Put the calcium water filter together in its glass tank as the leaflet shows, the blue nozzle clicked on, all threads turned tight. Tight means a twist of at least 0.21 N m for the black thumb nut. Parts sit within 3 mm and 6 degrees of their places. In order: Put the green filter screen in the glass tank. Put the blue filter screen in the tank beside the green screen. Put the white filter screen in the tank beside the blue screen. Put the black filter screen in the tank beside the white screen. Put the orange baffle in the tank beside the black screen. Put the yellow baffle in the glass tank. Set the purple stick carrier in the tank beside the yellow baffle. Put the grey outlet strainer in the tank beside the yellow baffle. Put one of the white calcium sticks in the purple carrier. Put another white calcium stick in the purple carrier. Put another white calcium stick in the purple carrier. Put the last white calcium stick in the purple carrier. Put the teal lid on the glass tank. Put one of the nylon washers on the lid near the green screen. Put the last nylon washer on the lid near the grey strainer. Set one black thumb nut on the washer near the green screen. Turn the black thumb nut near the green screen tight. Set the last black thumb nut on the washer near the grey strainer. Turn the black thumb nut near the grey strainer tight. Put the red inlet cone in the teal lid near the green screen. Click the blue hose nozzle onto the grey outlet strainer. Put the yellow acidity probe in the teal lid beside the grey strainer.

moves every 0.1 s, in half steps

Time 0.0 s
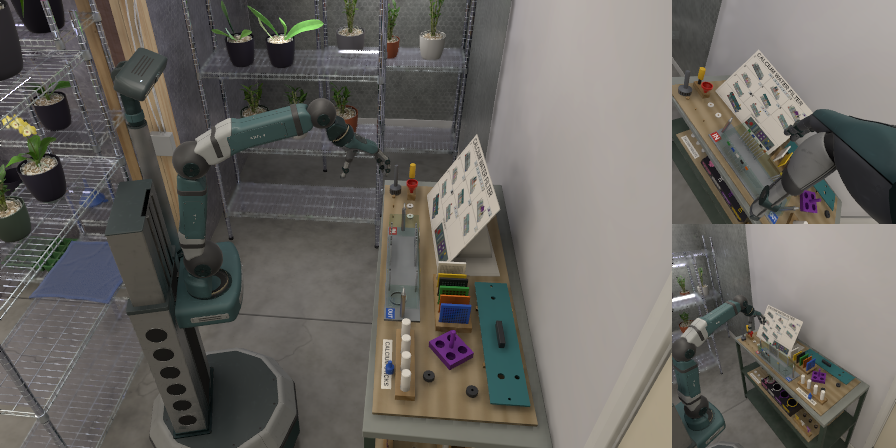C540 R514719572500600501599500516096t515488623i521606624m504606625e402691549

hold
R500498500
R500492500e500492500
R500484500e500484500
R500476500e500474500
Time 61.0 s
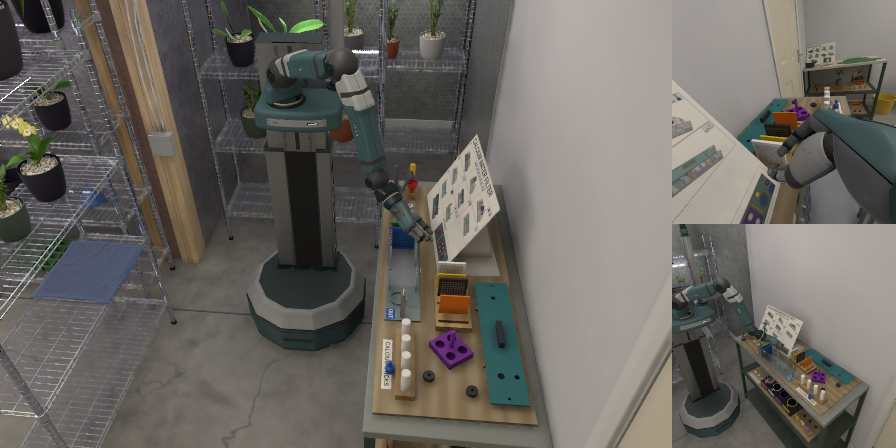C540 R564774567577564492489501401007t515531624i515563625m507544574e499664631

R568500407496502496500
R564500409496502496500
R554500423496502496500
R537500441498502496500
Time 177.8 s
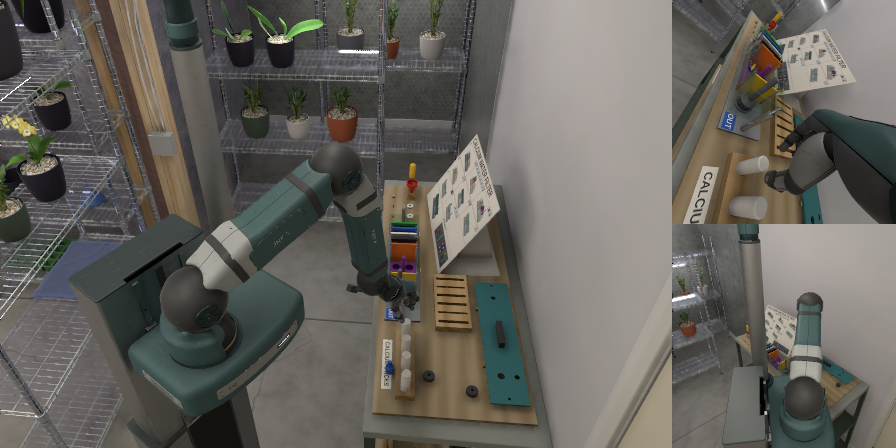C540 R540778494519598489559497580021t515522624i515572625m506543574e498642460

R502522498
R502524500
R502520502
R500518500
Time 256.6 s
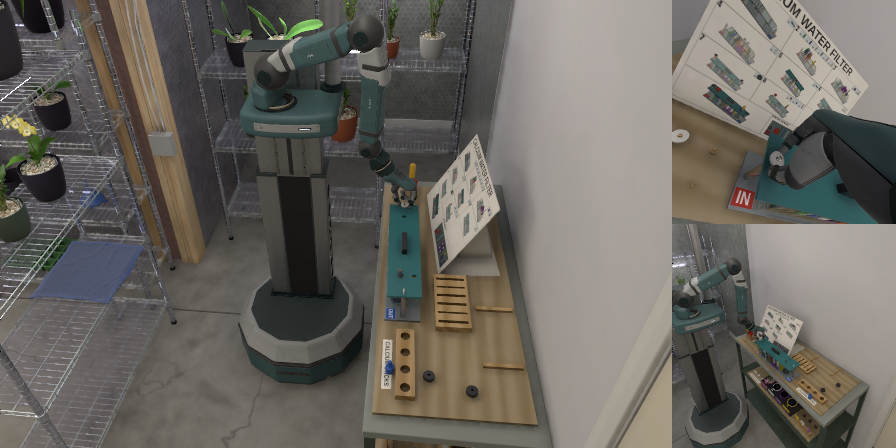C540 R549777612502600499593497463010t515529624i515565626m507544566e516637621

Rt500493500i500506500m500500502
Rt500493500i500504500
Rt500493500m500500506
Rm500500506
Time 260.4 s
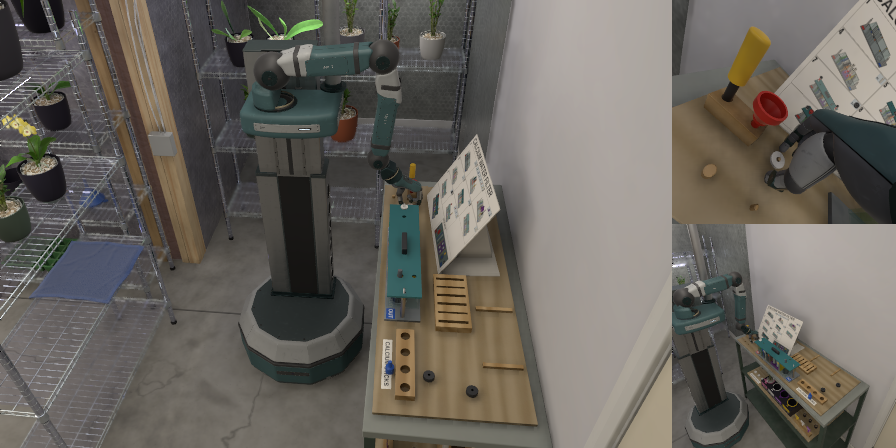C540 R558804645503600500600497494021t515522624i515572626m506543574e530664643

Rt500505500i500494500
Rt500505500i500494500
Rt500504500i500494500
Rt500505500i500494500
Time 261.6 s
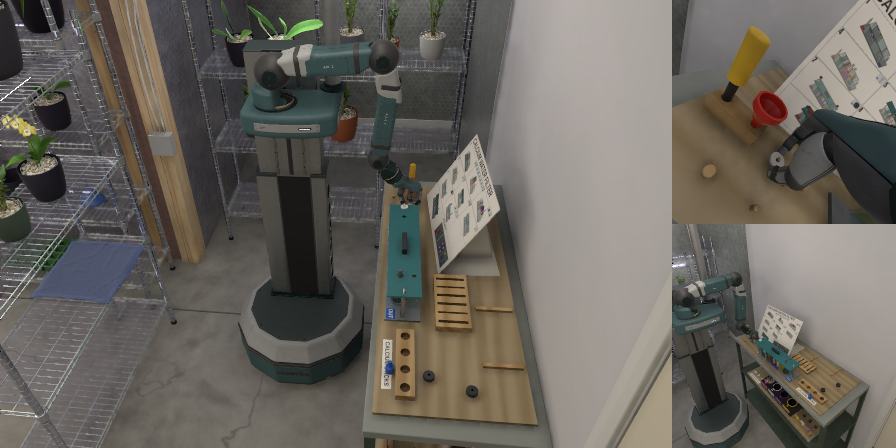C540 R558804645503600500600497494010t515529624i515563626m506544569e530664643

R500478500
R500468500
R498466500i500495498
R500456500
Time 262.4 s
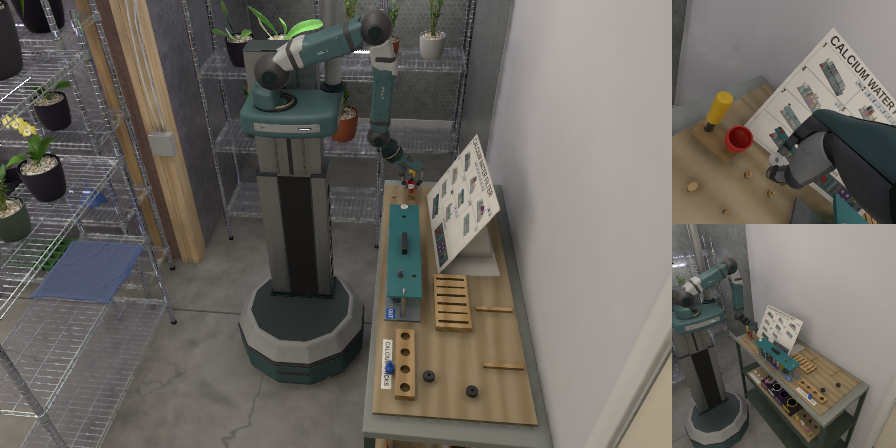C540 R558779645503600500600497493010t515528625i515563625m506544568e524642644

R489424438500516500500
R484456408500524502500
R480480392500528502500
R481492384500528500500t500507498
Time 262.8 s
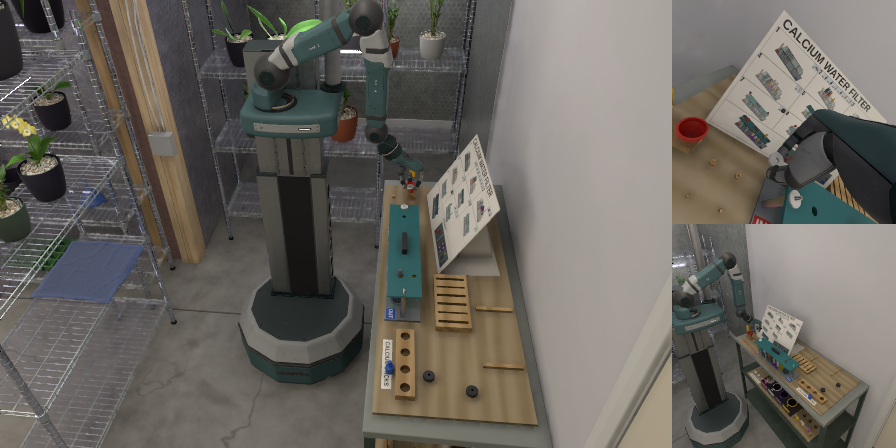C540 R555770626503600500597498476010t515528625i515563625m506544568e517631633

R481496382498530500500i501494499m500500499
R479498381500530500500
R479498381500528500500
R479496379498528500500i501493498m500500499
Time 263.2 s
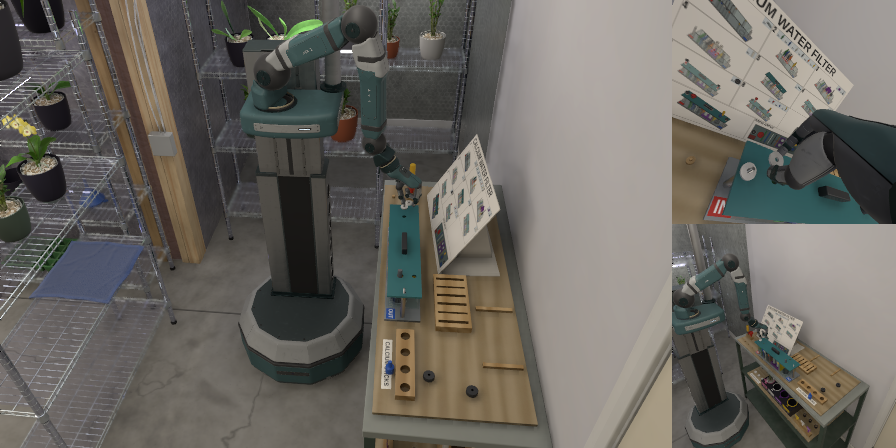C540 R551770602502600499590497456009t515529624i515563626m506544567e512631619

R479496379498526500500
R479496381498526500500
R477496383500524500500
R477496381500524500500
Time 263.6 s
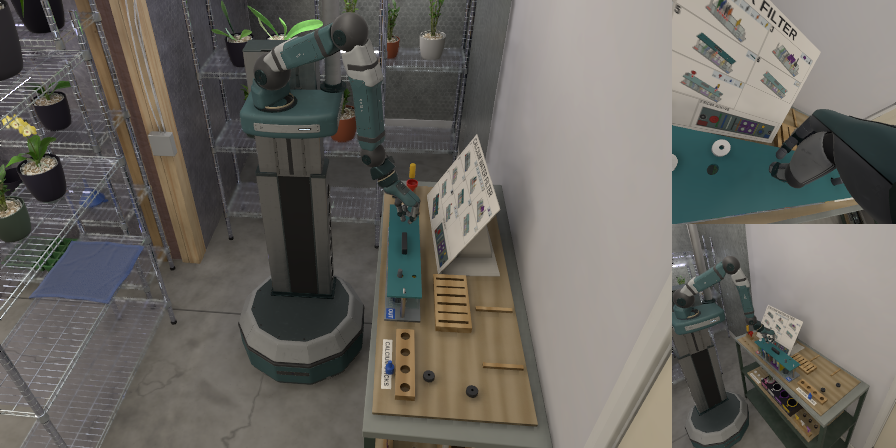C540 R548769581502600499581497442001t516534623i516557624m506544566e505631607

R477496385500522500500t500500501i500500501m500500508
R484498424500514500500
Rt500501501
R496498496498500500500t500503501i500497501
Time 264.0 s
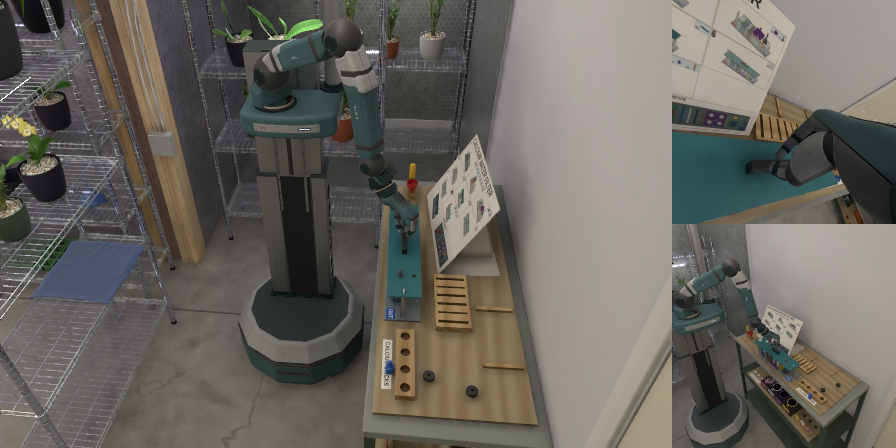C540 R545769566502600499575498433000t515535624i516557625m506544574e501633600

Rt500504500
Rt499505500i500496500
Rt500505500i501495499
Rt500504500
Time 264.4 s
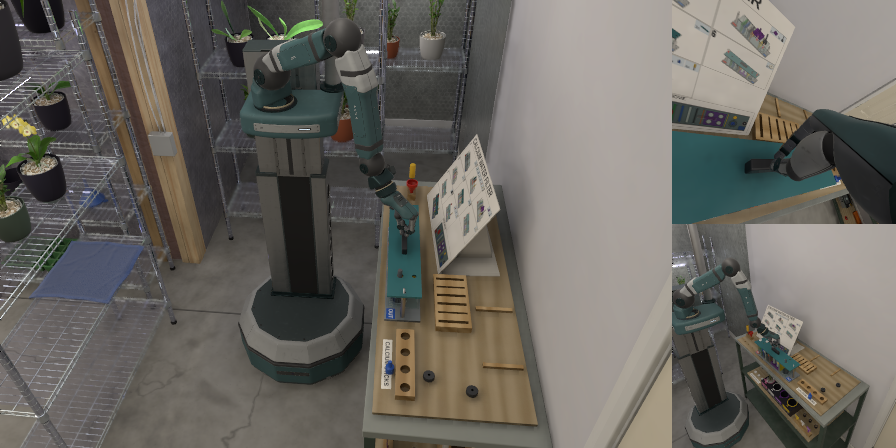C540 R545769565502600498575497434000t515540625i517553626m506544574e500633600

Rt500501500i500499500
Rt501505498i501494498m500500498
Rt500504498i500495498m500500497
Rt501506498i501493498
Rt500503499i500498500
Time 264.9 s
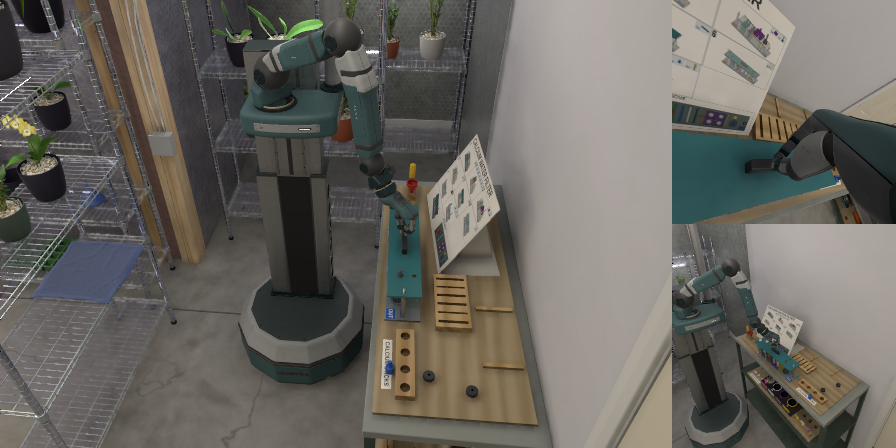C540 R545769565502600498575497434000t515540624i517552625m506544572e500633600

Rt500490502i499514503
Rt500474504i498531503m500500501
Rt500460502i498545500m500500502
Rt501462499i500544496m500500503
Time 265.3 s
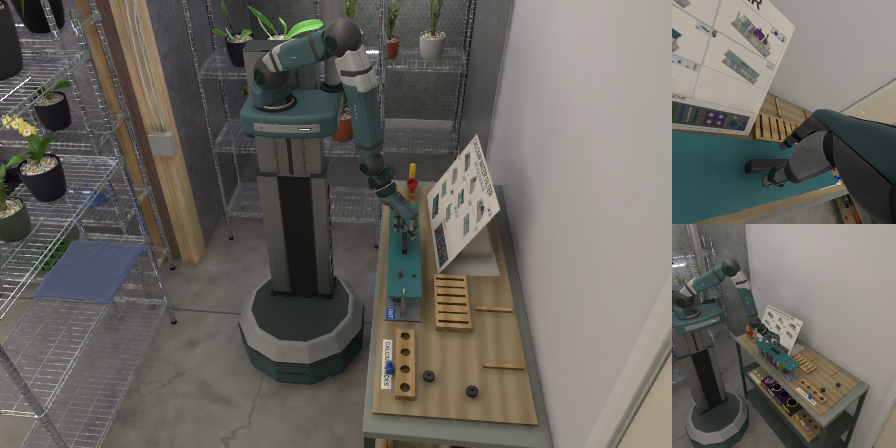C540 R545769565502600498575497434027t515519628i515578629m506544572e500633600

Rt501473496m500500502
Rt500482496
hold
Rt500496499i500499500
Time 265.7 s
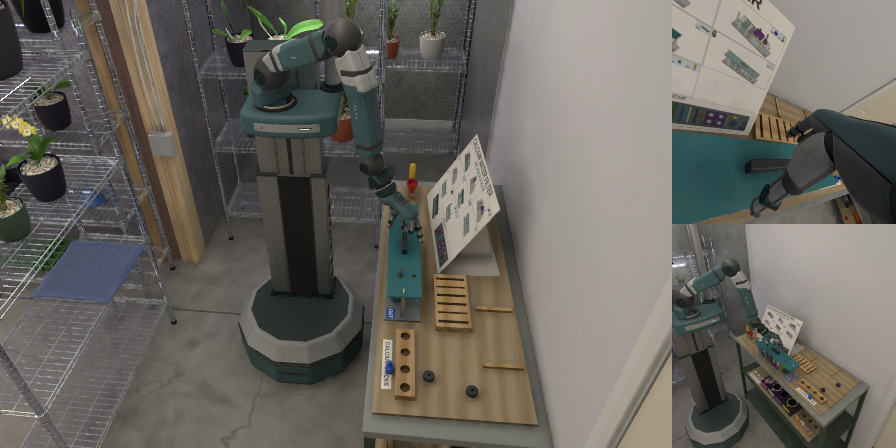C540 R545769565502600498575497434069t515490624i516605624m506544574e500633600

R504500512t500513500i500489501
R509500532502498498500t500513501i500488502
R515502558504494496500t500512500i500485496
R520504578504492496500t500507495i500487489
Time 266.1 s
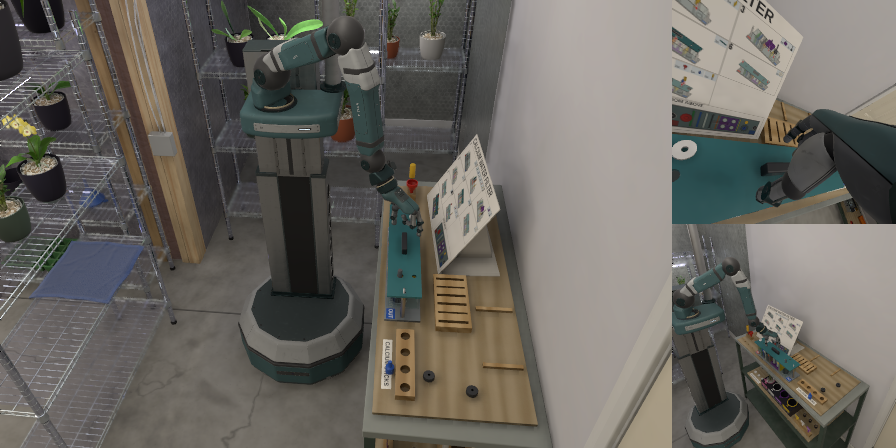C540 R546769572503600499576497435051t515502625i516592625m506544574e502632602

R524504593506490496500t500510489i500487483
R526504597506490494500t500512483i500489486
R522504585506490496500t501510486i501490493
R517504566506492498500t501510491i501496498
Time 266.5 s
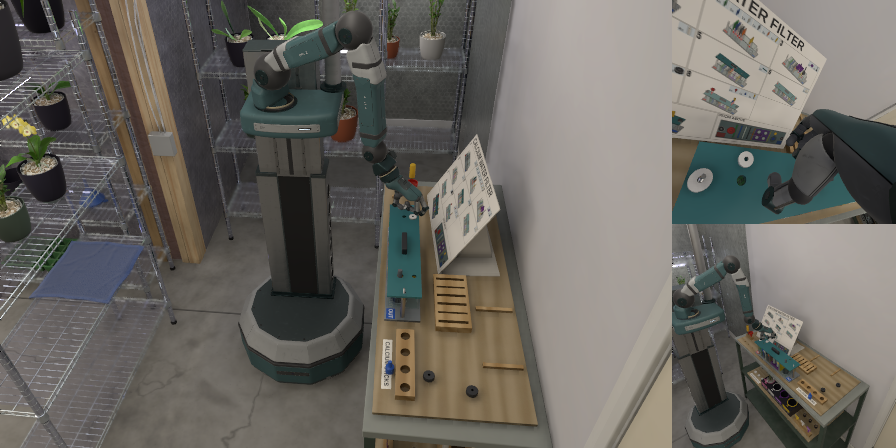C540 R551770590506600504580497441030t516515610i516576608m506544574e508632611

R513500540504496498500t501508497i501495500
Rt500501499i501496499m500500499
R502500506t499500499i500495498m500500497
Rt500502500i500499500m500499500
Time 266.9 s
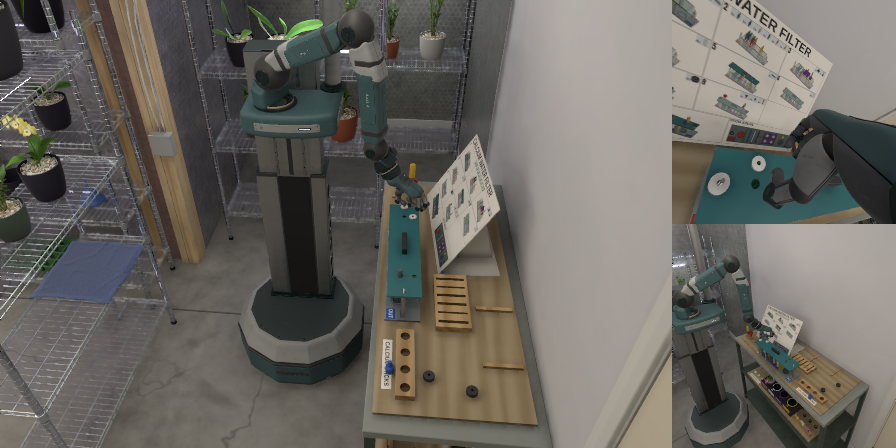C540 R553770595507600506581497442022t516520607i517570607m506544573e510632613

Rt500501500m500500501
Rt500501500i500498500m500500501
Ri499500500m500500501
Rt500502500i500501500
Ri500501500
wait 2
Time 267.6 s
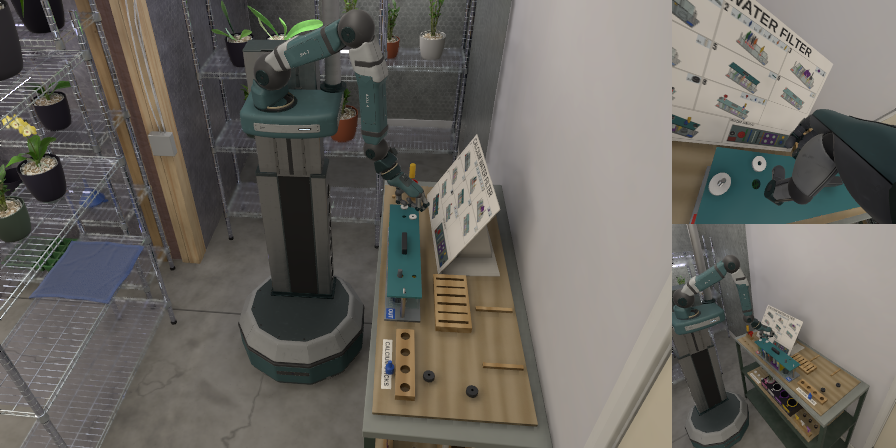C540 R553770595507600506581498442018t516523607i517570607m506543574e510632613

R502512504500498502500
R508530508502496504500
R512540512502496504500
R512536510502496504500
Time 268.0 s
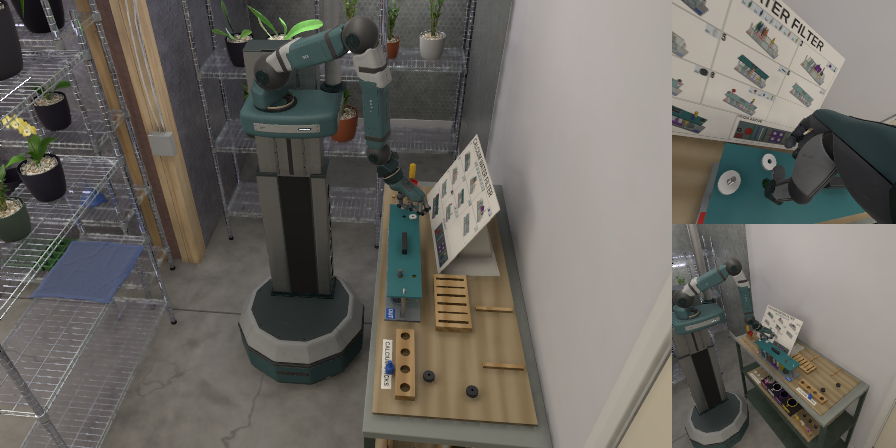C540 R554775597505600507583500444018t516523607i517570607m506543574e512636613

R506528508
R502522506
R502518502
R502516500500500500500
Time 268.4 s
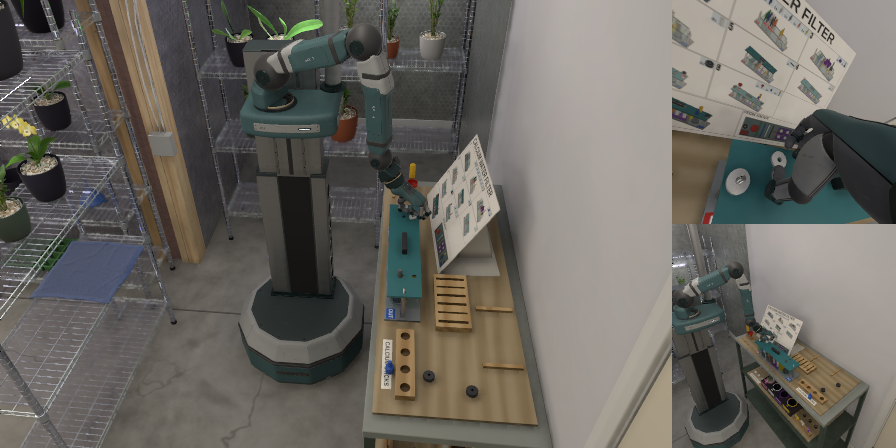C540 R555781598504600507583501445018t516523607i517570607m506543574e515641613

R500512500
hold
hold
hold
R500500500
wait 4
R500502500
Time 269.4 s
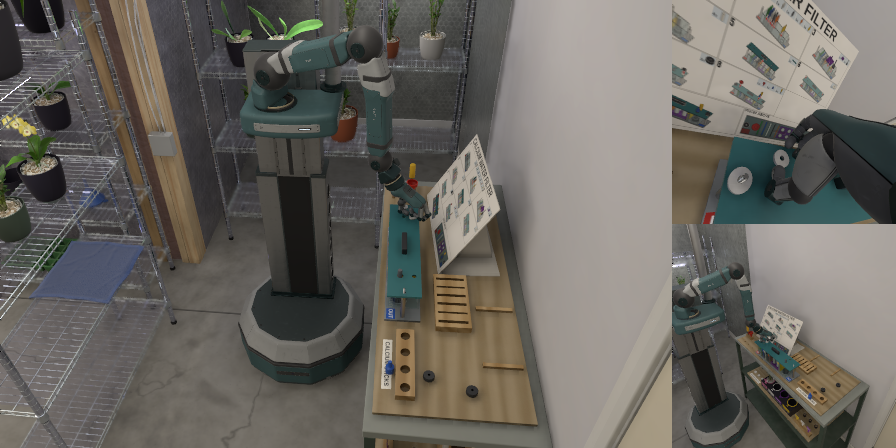C540 R555782598503600507583501445018t516523607i517570607m506543574e515642613

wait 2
Rt501501500i500499500
Rt501505500i500495501
hold
Ri501495500
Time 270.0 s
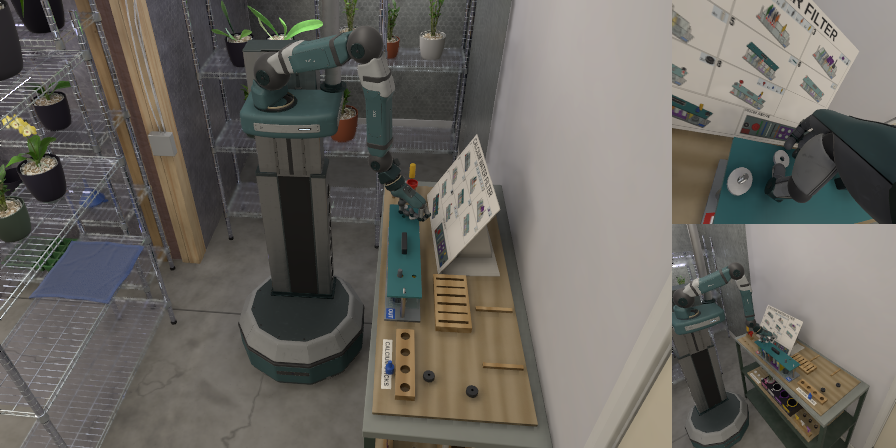C540 R555782598504600507583501445013t517527607i517567608m506543574e515642613

Rt500502500i501495500
Ri501495500
Rt500497500i501495500
Rt500499499i500499499m500500499
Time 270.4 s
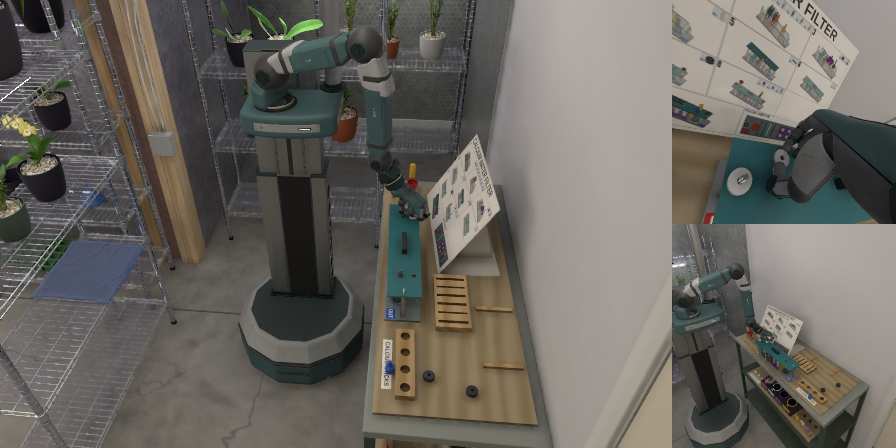C540 R555782598504600507583501445010t517528607i518563608m506543574e515642613

Rt500502498i500498498m500500497
hold
Rt500505499i500498499m500500497
Ri500497499m500500497
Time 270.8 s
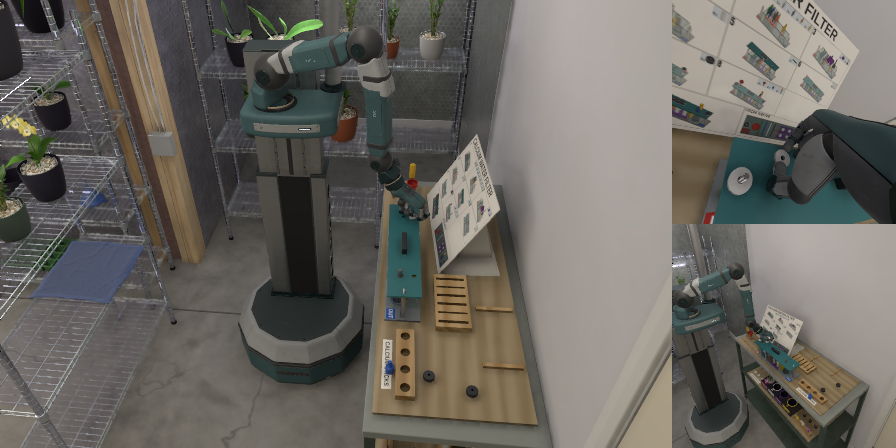C540 R555782598503600508583501445010t517528606i518563607m506543571e515642613

Rt500503499m500500497
Rm500500497
Rm500500497
hold
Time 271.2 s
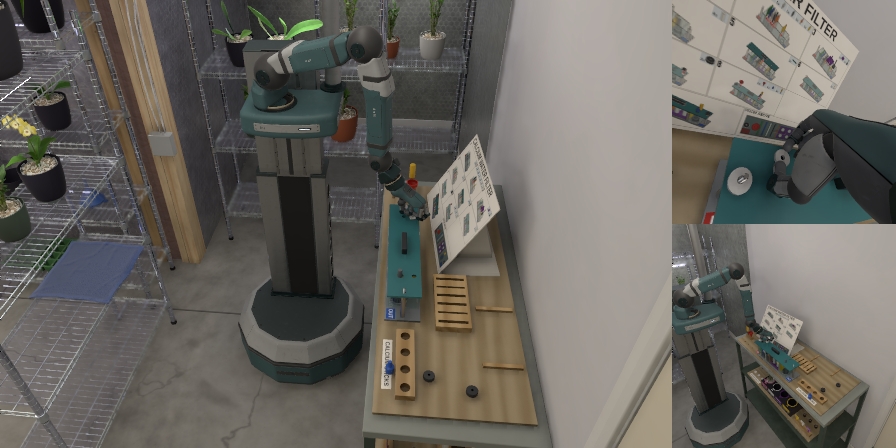C540 R555782598504600507583501445009t517529606i518564608m506543567e515642613

Rm500500497
R500500500
R500496500
R500492500m500501499
R498488500
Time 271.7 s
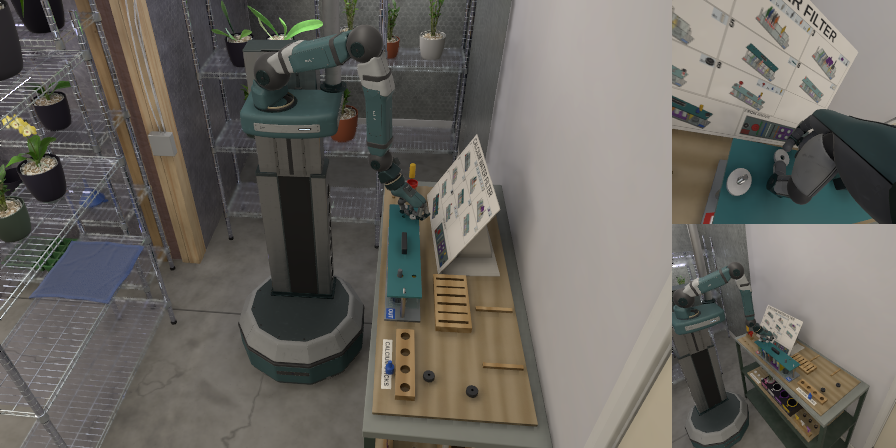C540 R555781598504600507583501445009t517529606i518564608m506543565e515642613

R498486500t500500499m500501500
R500486500i501497499m500500502
R500486500m500500503
R500486502
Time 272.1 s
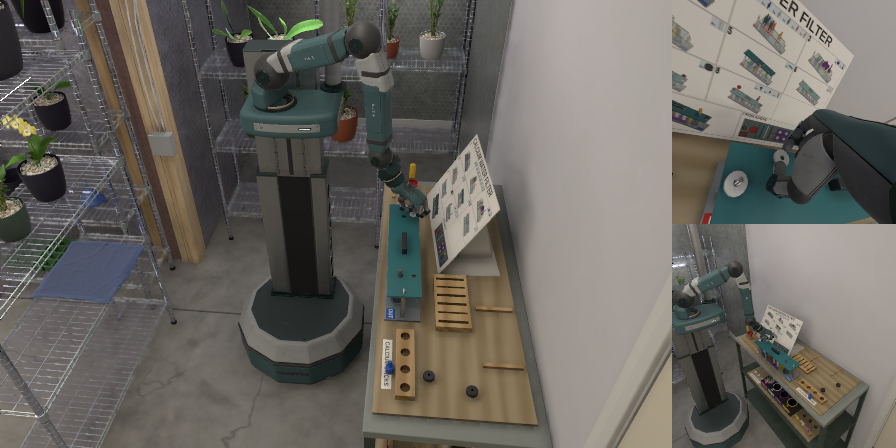C540 R555779598504600507583501445010t517529606i518563608m506544565e514639614

R498486502
R500490500
hold
R500498500
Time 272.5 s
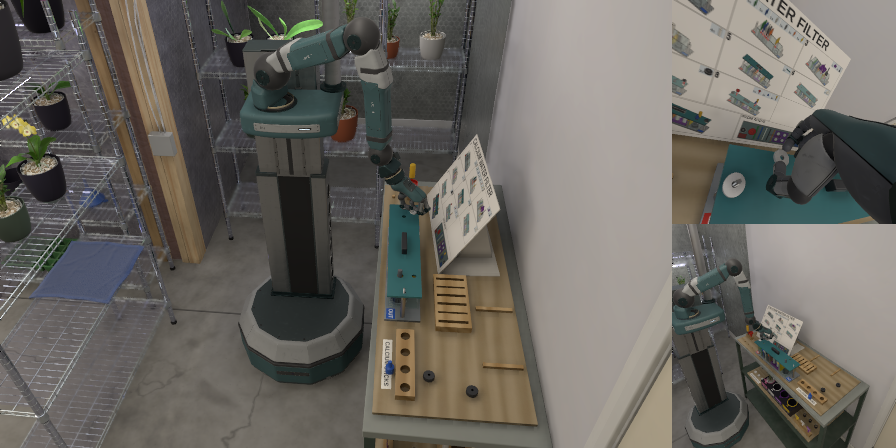C540 R555776598504600508583501445010t517529606i518563608m506544567e513637614

hold
hold
R498488494500502500500
R496472486500504500500
R491468462500508500500
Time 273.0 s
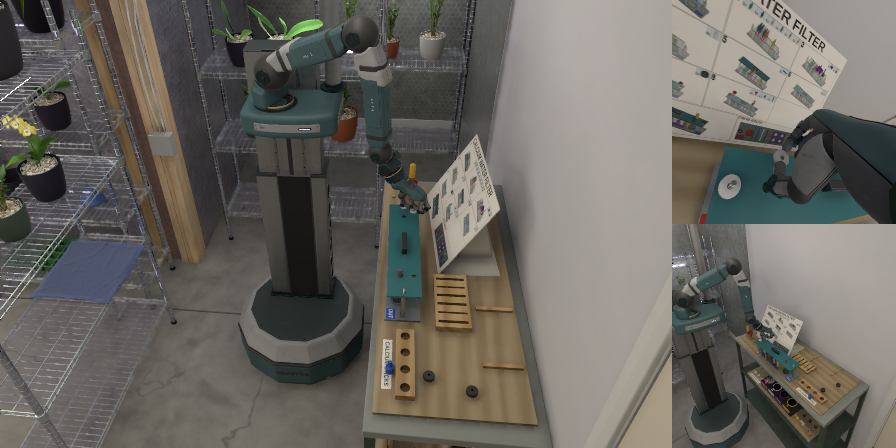C540 R555775597504600508583501444010t517529606i518563608m506544567e512635614

R483480434500514500500
R478492409500520500500
R476496393500524500500
R475496385500524500500
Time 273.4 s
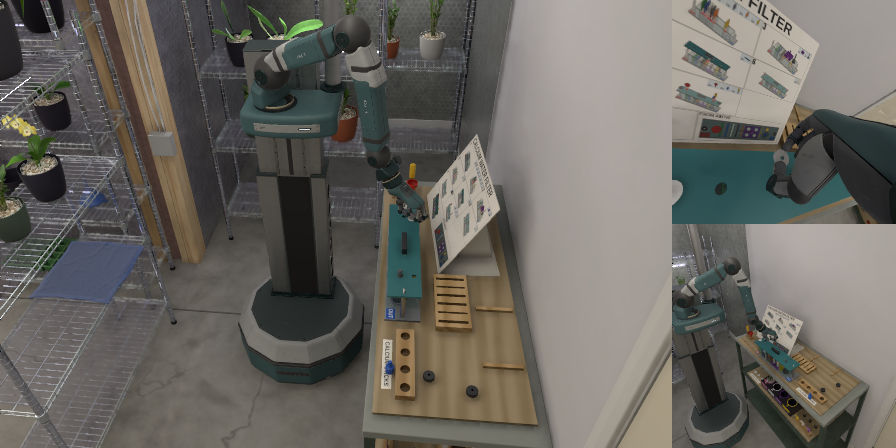C540 R551771580505600507574501433010t517529606i518563608m506544567e506633606

R471494385500524500500
R469496383500522500500
R471496383498520500500
R471496383498520500500t500501500i500497499
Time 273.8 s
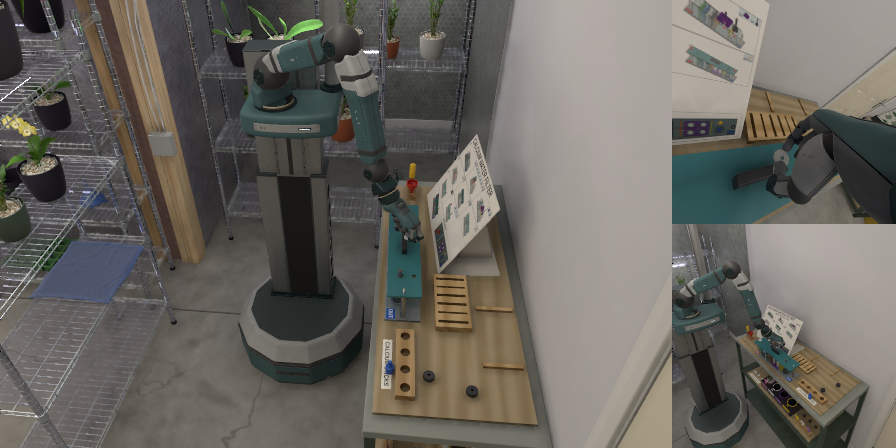C540 R546770557506600506563502422010t517529606i518563608m506544567e499635596

R471496383500520500500
R471496385500518500500m500500501
R471496383498518500500
R472496391498516500500
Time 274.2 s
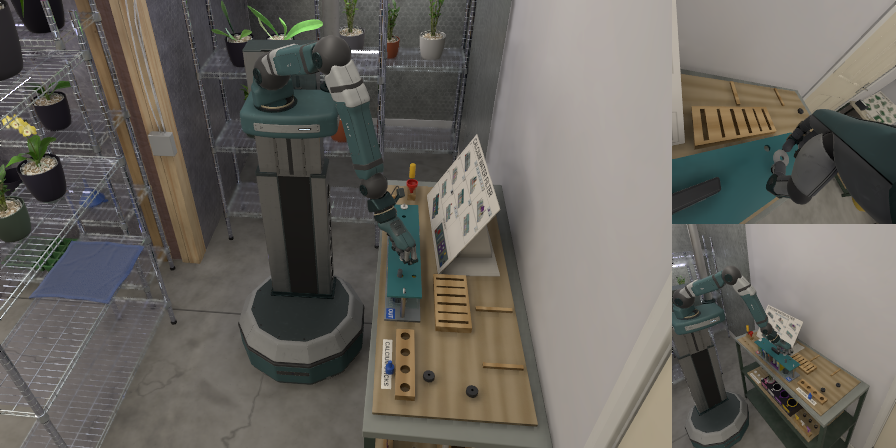C540 R541769533506600506551502414010t518529607i518563608m506544568e493640587

R474498401500514500500t500502499m500500499
R480510426500510500500t501503498i501495498m500500498
R485528454498506500500
R492530480t500502499i501496499
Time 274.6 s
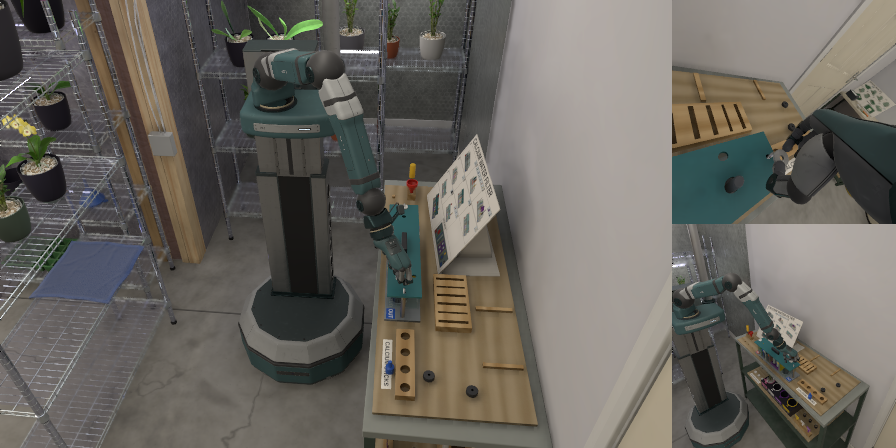C540 R537772517507600505545502411009t518529607i518563608m506544566e489647581

R496516492
Rt499501499m500500501
Ri500496498
hold
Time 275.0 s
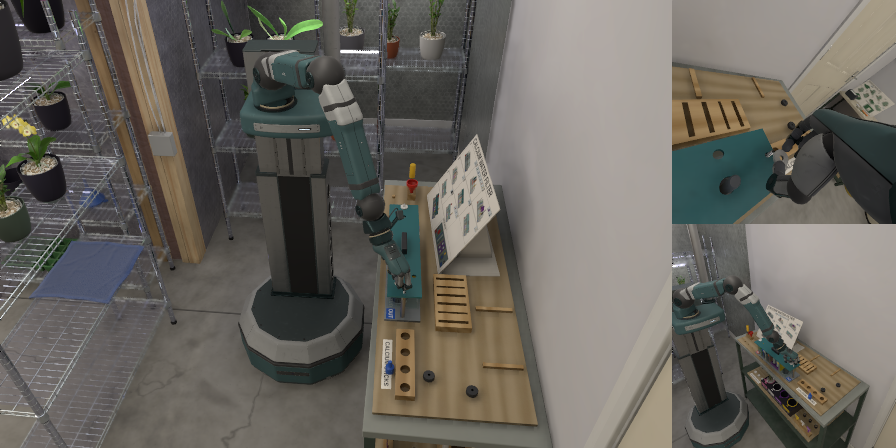C540 R536774516507600505545501410009t518529607i518563609m506544567e489649580

hold
hold
R506504498
R514510494
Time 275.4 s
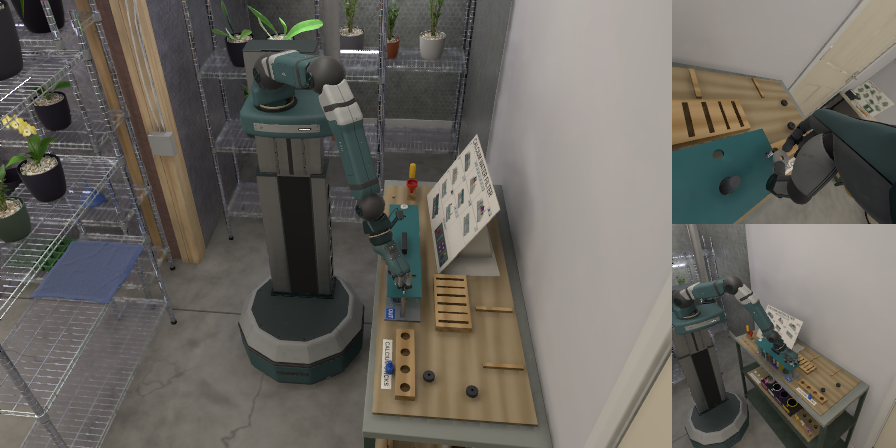C540 R536774516507600505545501410010t518529607i518563608m506544567e489650580

R518514492500498500500
R516512494
R508510496
R502506498
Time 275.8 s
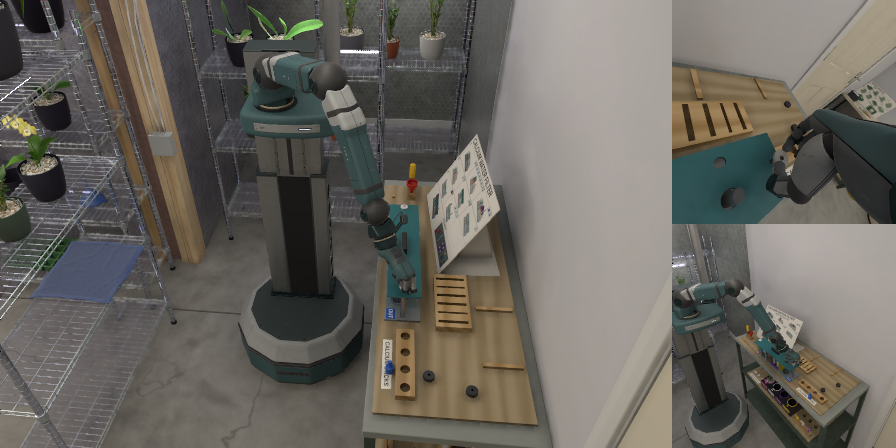C540 R540776514507600505546501411010t518529607i518563608m506544567e491654580

R500506500
R500506500
R500506500
R500504500
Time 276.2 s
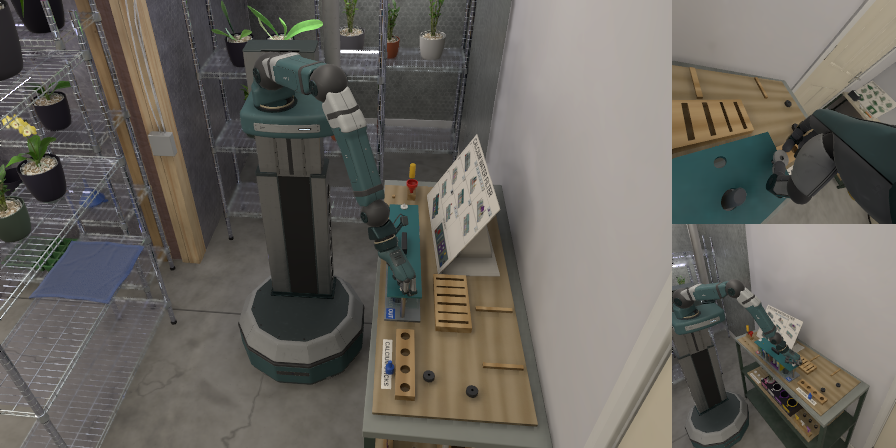C540 R540778514507600505545501411010t518529607i518563608m506544567e491655580

hold
hold
hold
R500506500
R498514500
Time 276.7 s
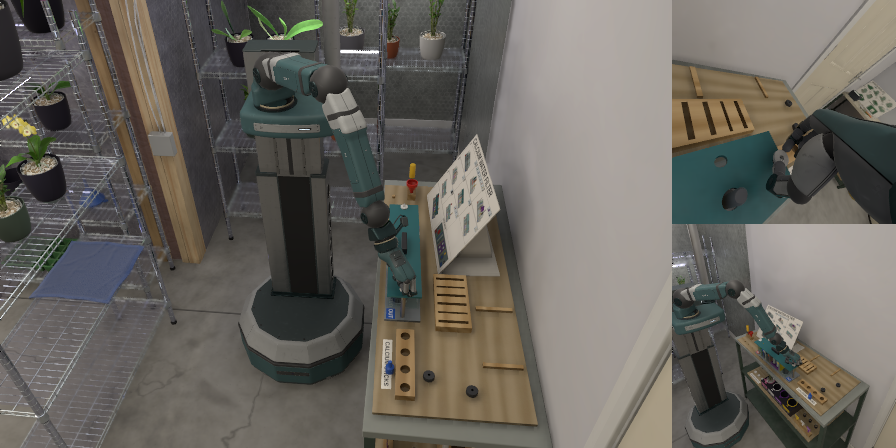C540 R540778514507600505545501411010t518529607i518563608m506544567e491655580

R498518500
R500516500i501497499m500500501
Rt500501500i500499500m500500501
Rt500499500i500501500m500500499
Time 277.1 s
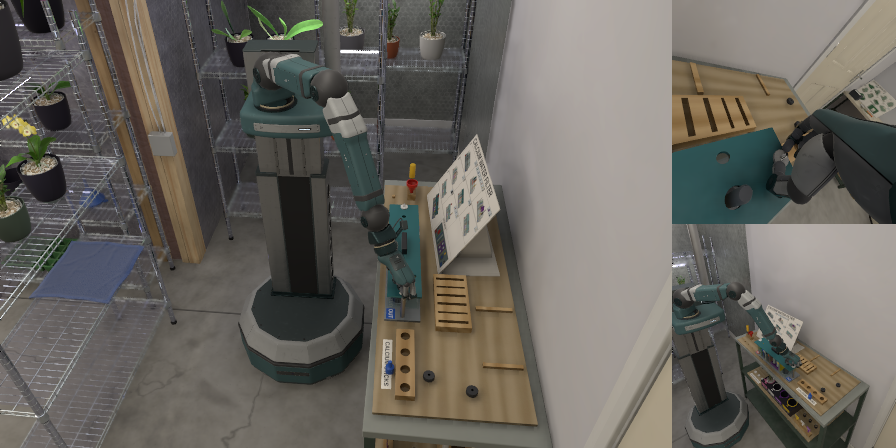C540 R540781514507600505545501411010t518529607i518563608m506544568e491658579

Rt499496500i499503500m500500499
Rt499494500i499506500
Rt499495500i499508500m500500503
Rm500499505
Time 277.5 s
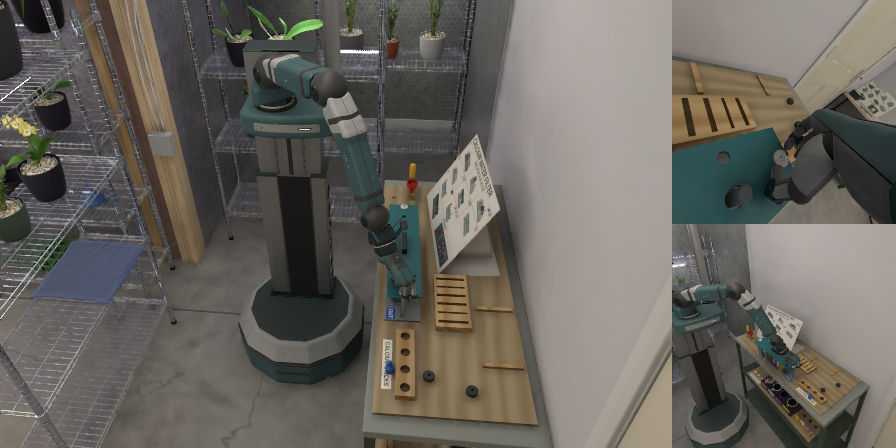C540 R540781514507600505545501411018t517523607i517569608m506544568e491658579

Ri500503499m500500506
Rt500500499m500500504
Rm500500503
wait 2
R500488500
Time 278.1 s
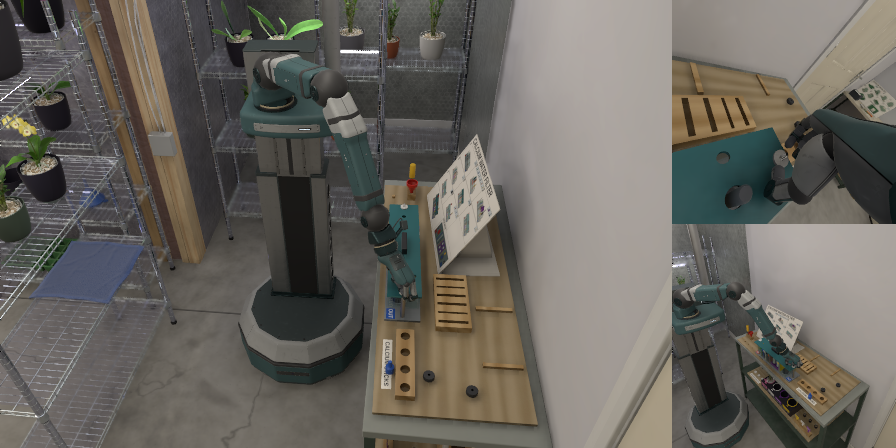C540 R540781514507600505545501411019t517523606i517571607m506543574e491658579

R500476500
R500468500
R498472502
R498482502
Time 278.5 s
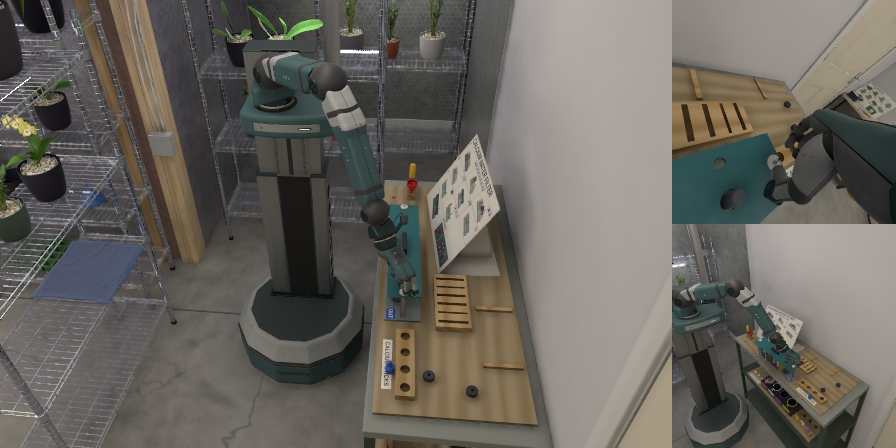C540 R540776514507600505545501411019t517523606i517571607m506543574e491653580

R500494500
hold
hold
hold
Rt500498504i499503506
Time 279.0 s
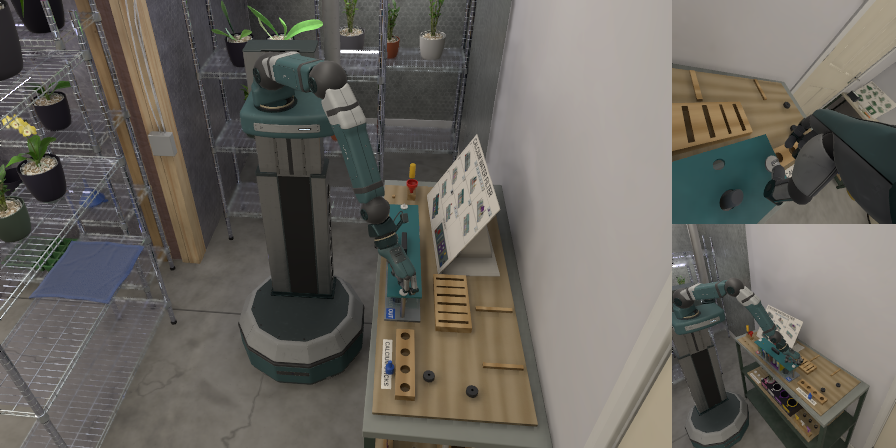C540 R540775514507600505545501411019t517523606i517571608m506543574e491653580

Rt501489514i498514515
Rt502477518i498527517
Rt498469513i499530510
Rt499475504
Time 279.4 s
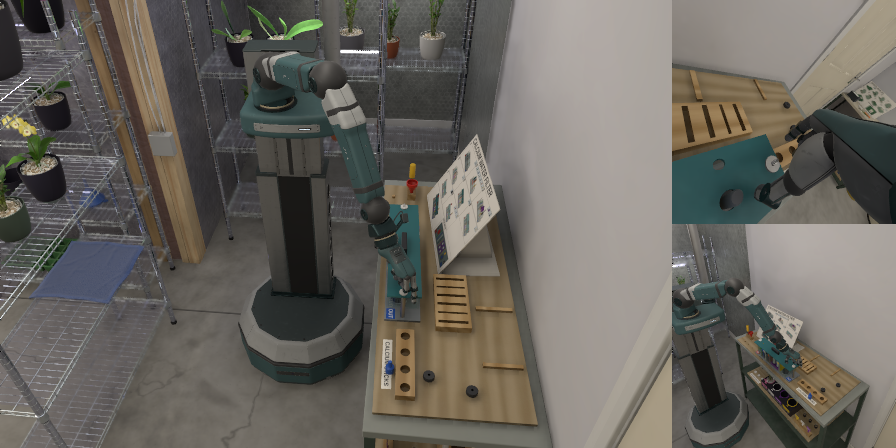C540 R540775514507600505545501411061t517497625i514602625m506543574e491653580

Rt497486499
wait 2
Rt500499500
R498498500
R490484500
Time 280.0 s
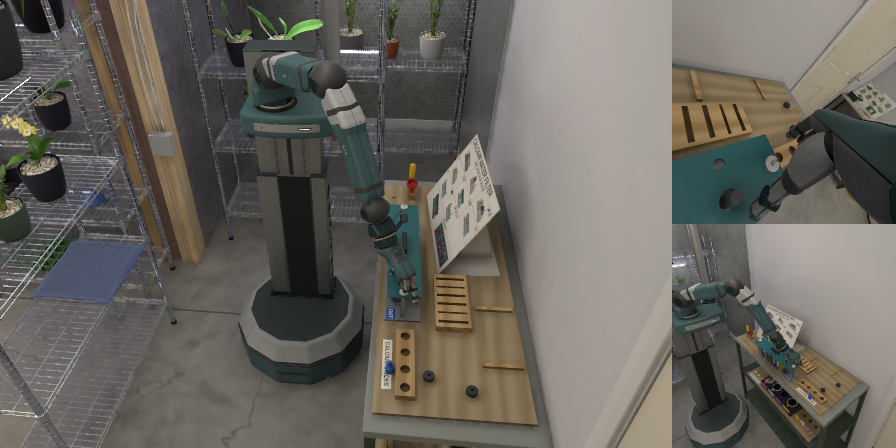C540 R540775514507600505545501411071t515488623i515604624m506543574e491653580

R478472498500502500500t500506501i500494501
R450482493500506500500t499514501i500487501
R426500488498510502500
R406516484498512502500t500511500i500493499
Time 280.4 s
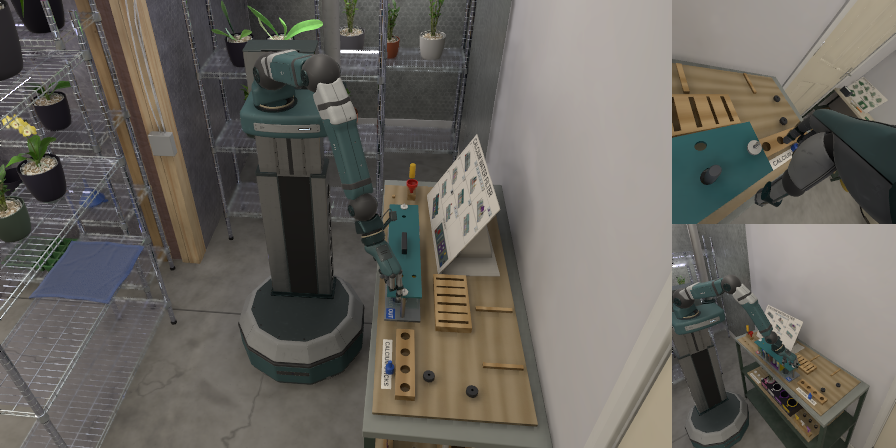C540 R528772513506600503541501409051t515501625i515591626m506543574e486648579

R396520482498514502500t500508499i500493499
R390522482498516502500t500511500i500489500
R388520484498516502500t500512500i500488500
R388520484498516502500t500501500i500499500
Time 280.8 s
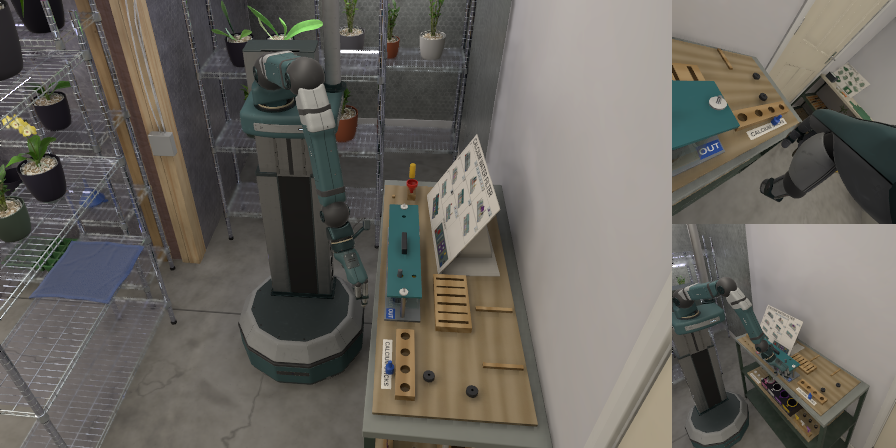C540 R509776509506600502532500405037t515511625i515581626m506543574e477647575

R390520482498516502500t501504500i501496500m500500499
R388522482498518502500t500502500i500497500m500500501
R388522482500518504500m500500501
R388522482500516504500t500504500m500500501
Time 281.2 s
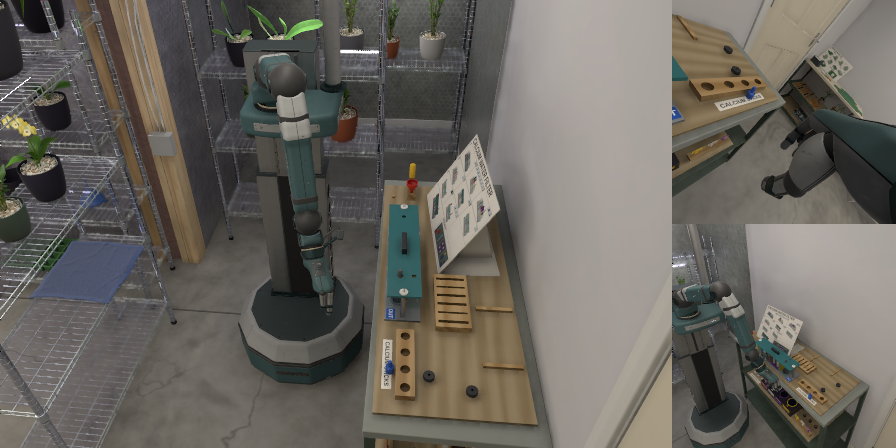C540 R487781506504600500519499402031t515514625i515577626m506543575e465649570

R388522482498516504500t500502500i500497500
R388520482498518502500t501506499i501493499m500500497
R388520482498518502500t500501500i500498500m500500499
R386522483498518504500t500501500i500502500
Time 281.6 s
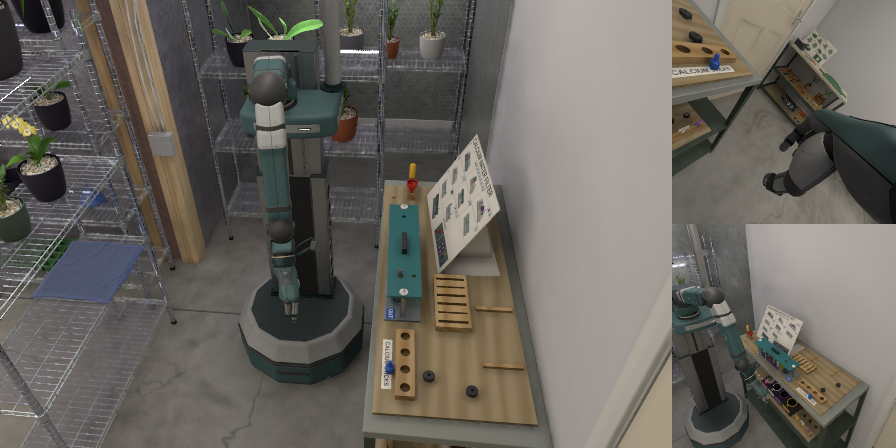C540 R461786501502600498505498400025t515518624i515573625m506543573e453653567

R390520484498516504500m500500501
R410516486498514502500
R432512490500510502500
R462506495
